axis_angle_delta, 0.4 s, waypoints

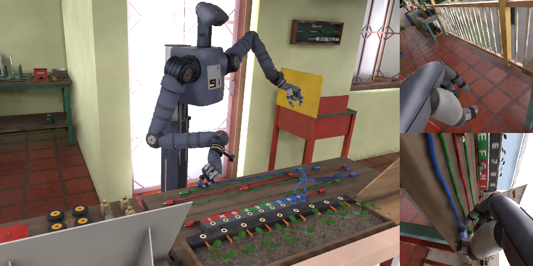R 319 -381 12, -35 -64 -69, 84 -54 8, 15, tips 15 26 124, 15 68 125, 6 44 74, -9 40 66, -21 39 59. L 419 414 212, 36 -15 -92, -74 -65 -18, 15, tips 15 -26 124, 15 -68 125, 7 -44 74, -10 -40 66, -22 -39 60. Base. Camera 919 -1349 611, -51 80 -32, 83 55 4

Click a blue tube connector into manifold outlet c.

right position: 0.0 0.1 -0.3; rotation: 0.54 -0.84 -0.03 0.1; gripper: 0.7; thumb: 0.0 0.7 -0.1; index: 0.1 -0.7 -0.1; middle: 0.0 0.0 -0.2; ring: -0.1 0.0 -0.2; little: 0.0 0.0 -0.2
left position: 0.0 0.0 0.0; gripper: 1.5; thumb: 0.0 0.0 0.0; index: 0.0 0.0 0.0; middle: 0.0 0.0 0.0; ring: 0.0 0.1 0.0; little: 0.0 0.0 0.0
base: 0.0 0.0 0.0
